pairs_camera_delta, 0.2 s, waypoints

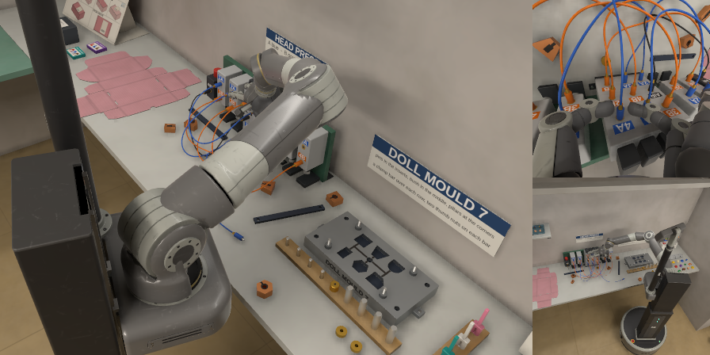R -15 -176 1616, -7 41 91, -57 -76 29, 20, tips 0 -23 158, 30 125 156, 0 20 160, -30 125 157. Base. Camera 1107, 6 -75 -66

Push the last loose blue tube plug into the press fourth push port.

position x=-4 y=-2 z=-12 thumb thumb_x=+0 thumb_y=+0 thumb_z=+0 index index_x=+0 index_y=+0 index_z=+0 middle middle_x=+0 middle_y=+1 middle_z=+0 ring ring_x=+0 ring_y=+0 ring_z=+0 | base forward=+0 left=+0 turn_left=+0.0
